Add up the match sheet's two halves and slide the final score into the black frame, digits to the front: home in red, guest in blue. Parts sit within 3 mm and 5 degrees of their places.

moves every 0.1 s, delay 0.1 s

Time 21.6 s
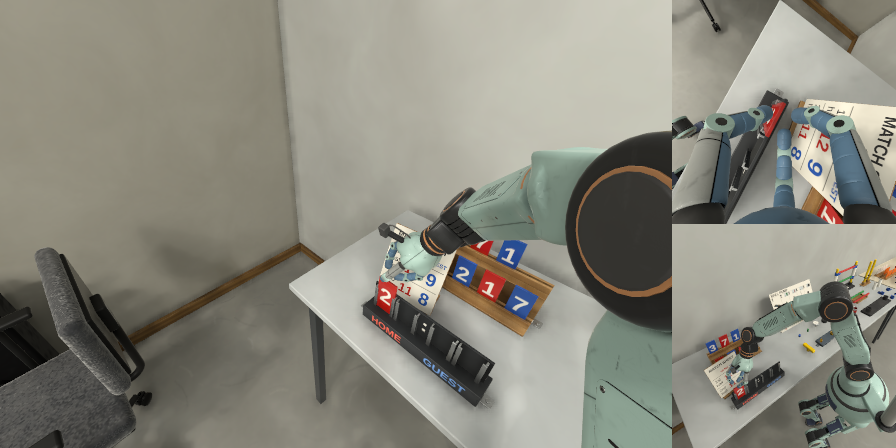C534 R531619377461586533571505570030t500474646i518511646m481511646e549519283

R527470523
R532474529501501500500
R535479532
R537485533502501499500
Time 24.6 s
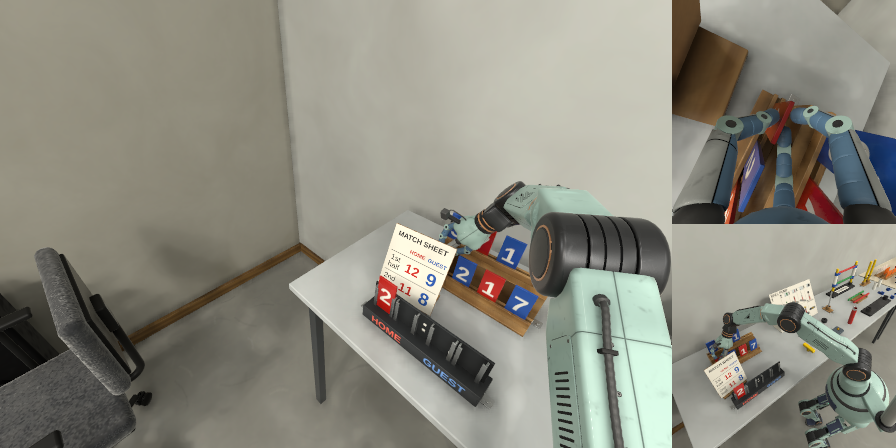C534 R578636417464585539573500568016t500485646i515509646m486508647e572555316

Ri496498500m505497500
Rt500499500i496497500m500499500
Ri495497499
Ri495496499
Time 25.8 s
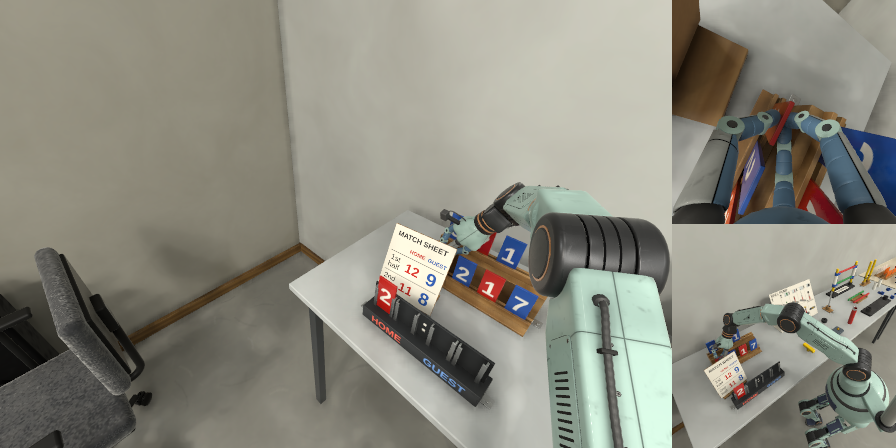C534 R577637417464585538573500568003t500487646i505504645m493504645e572555316

R501474500
R501469501i489492493
R500461499500500499500m511493493
R498455496
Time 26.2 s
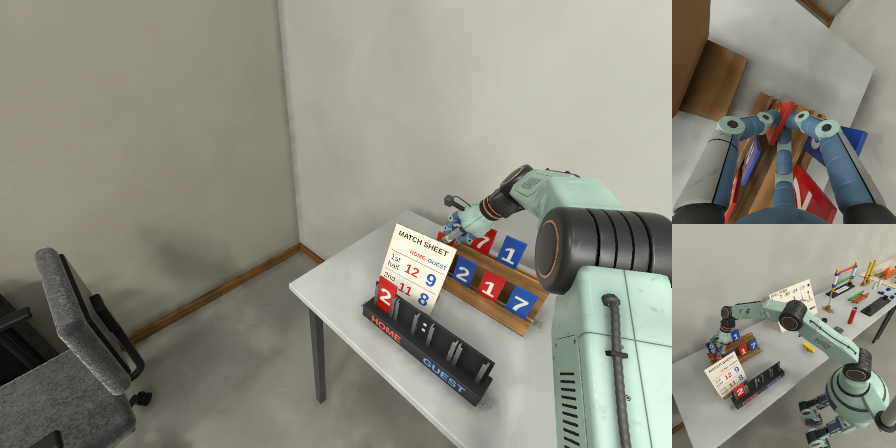C534 R578627417464585539573500568003t500487646i505504646m493504645e572551314

R494450493499500499500
R491451489497500499500
R487453485497500498500
R484456481496500498500
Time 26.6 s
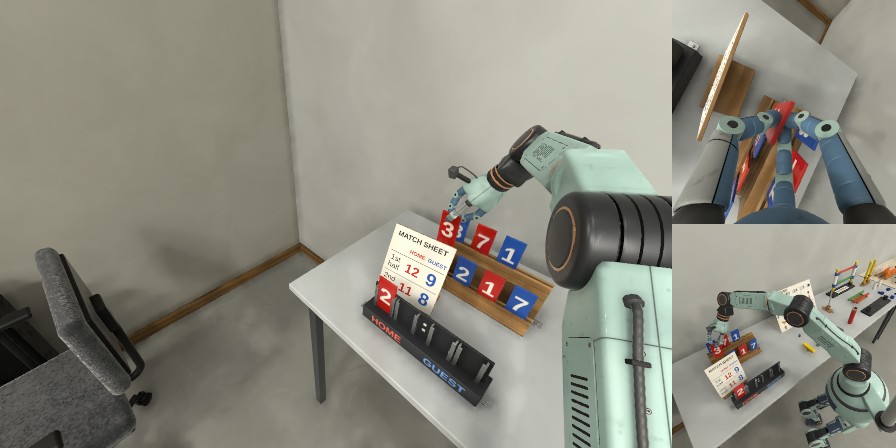C534 R575603413466586537573500568003t500487646i505504646m493504645e569544309

R480460476496500497500
R478464472496499497500
R474472468495499497500
R471481464495500497500
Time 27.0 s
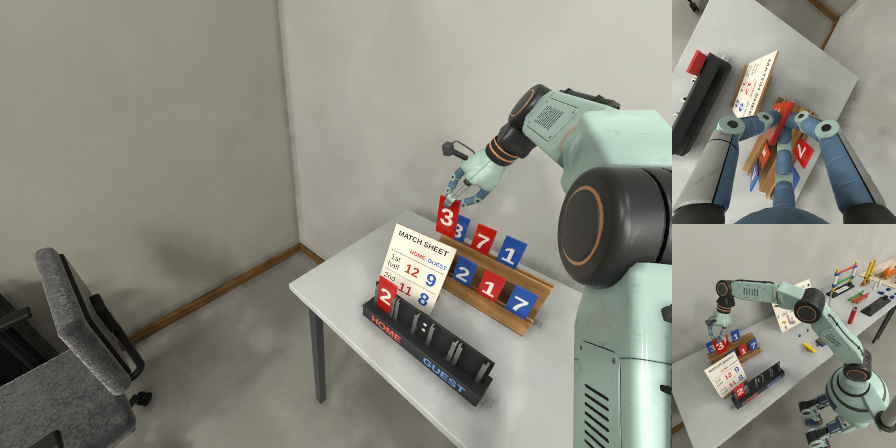C534 R566587402469590532573501568003t500487646i505504646m493504645e563533300

R469492462496500498500
R469501461496500498500
R470511461496499498500
R472519464496499498500
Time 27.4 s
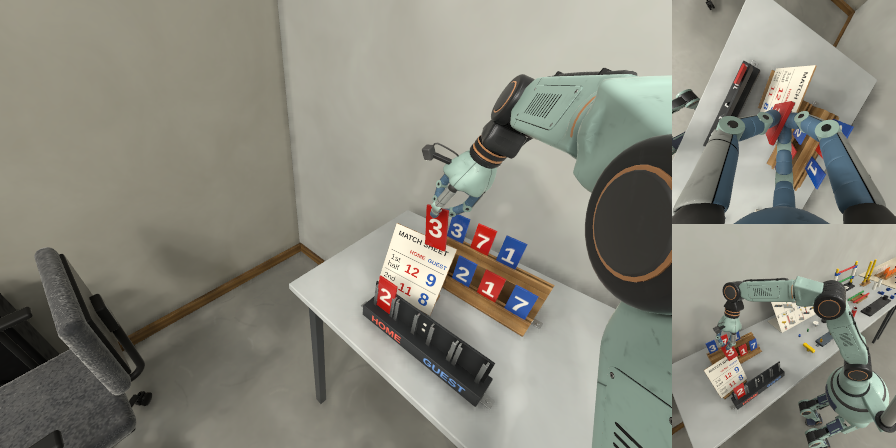C534 R553585385473592527573502568003t500487646i505504646m493504645e554521286

R474526466
R476531469498500499500
R480534474
R485534480
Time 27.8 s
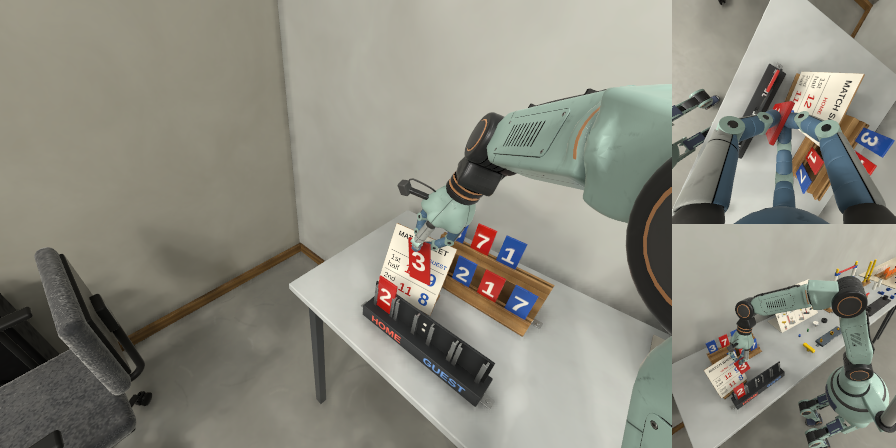C534 R542597371475594524573502568003t500487646i505504646m493504645e549515274

R491529488499500500500i490492493
R496520494
R498511498
hold
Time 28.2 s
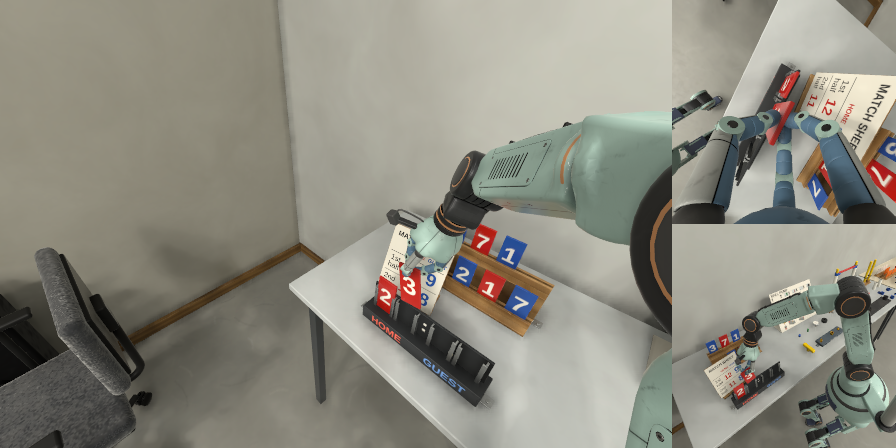C534 R538608366475594523573503568003t500487646i505504646m493504645e548514272

hold
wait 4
R501501500
R502503501499499500500
R503504501499498501500
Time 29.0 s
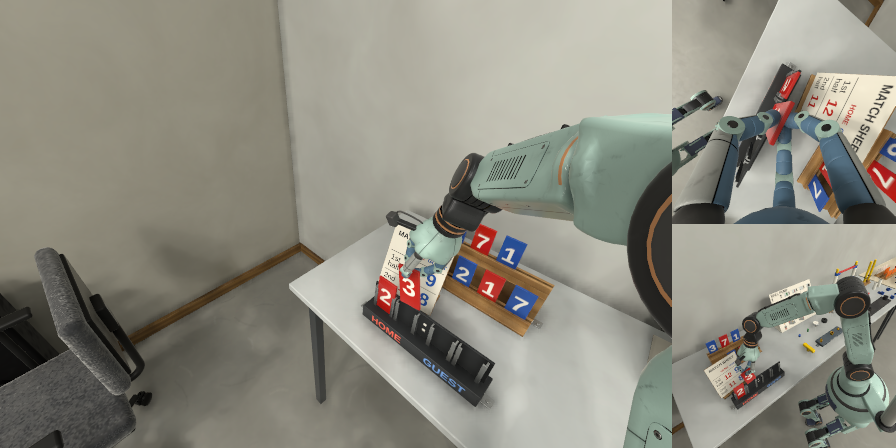C534 R538608366475594523573503568003t500487646i505504646m493504645e548515272

R502505501
R501505500
R501505500
R502505502i491492494m512493492
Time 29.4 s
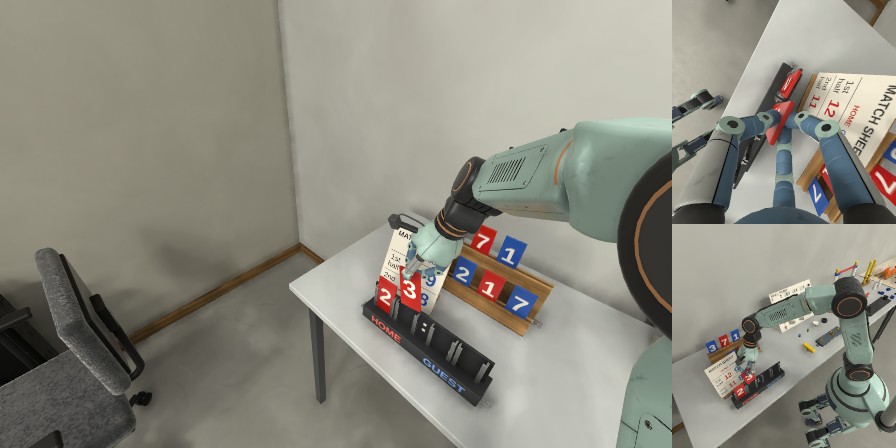C534 R539610366474594521572504570003t500487646i505504646m493504645e548515274

R503504503
R501502504
R499501504500499500500m510493493
R497501505
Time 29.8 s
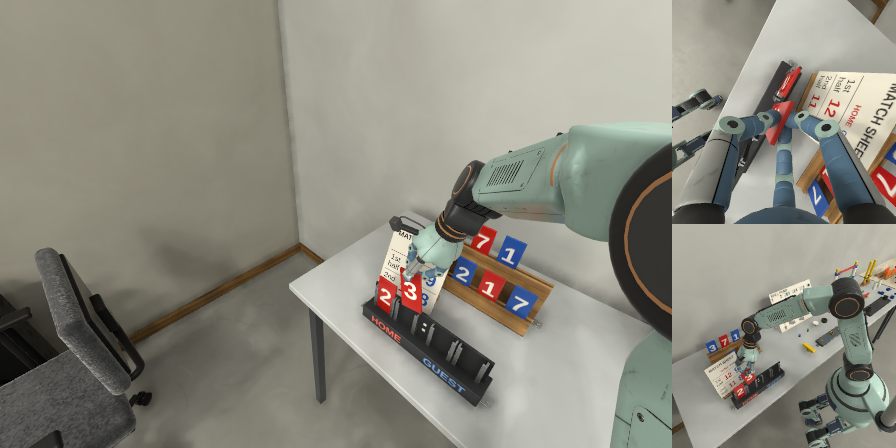C534 R540612367474594521572504570003t500487646i506504646m494504645e548516276

R496501505500499500500
R498501501501499501500
R502502498503499503500
R504503496505499504500
